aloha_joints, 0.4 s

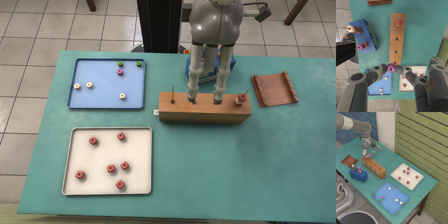R joints -45 14 -18 116 -11 56 1, 477 222 1085, 5 0 -100, 99 15 5, 17, tips 0 -23 175, 30 105 172, 0 17 177, -30 99 175. Torso joints 828. Base. Camera 797 184 1512, -36 -5 -93, -17 98 1
[-0.789, 0.252, -0.322, 2.018, -0.185, 0.977, 0.023, 0.11, 0.000, -0.023, 0.175, 0.030, 0.105, 0.172, 0.000, 0.017, 0.177, -0.030, 0.099, 0.175, 0.828, 0.000, 0.000, 0.000]

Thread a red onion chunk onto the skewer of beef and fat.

[-0.879, 0.380, -0.277, 1.829, -0.188, 1.054, 0.134, 0.02, 0.000, -0.017, 0.173, 0.030, 0.109, 0.170, 0.000, 0.007, 0.173, -0.030, 0.099, 0.175, 0.827, 0.000, 0.000, 0.000]
